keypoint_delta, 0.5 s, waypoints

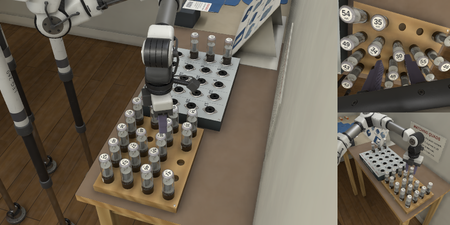R -28 709 701, 1 100 0, 16 -1 -99, 42. Base. Camera 861, -1 69 72, 100 1 0

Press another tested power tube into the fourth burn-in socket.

R497512489501500497502499498 B500500500
